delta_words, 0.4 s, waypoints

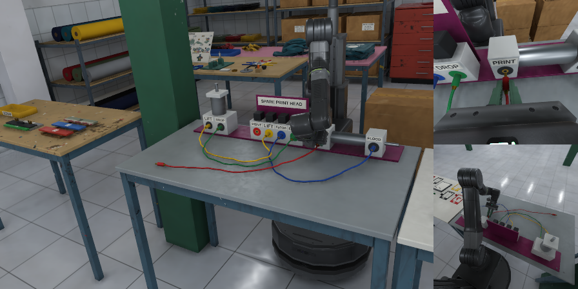R 343 626 1358, 42 64 64, 84 0 -55, 14. Base. Camera 684, -4 40 92, 99 11 0

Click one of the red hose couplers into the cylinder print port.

R right 9 up 1 away 13 close 14 B500500500
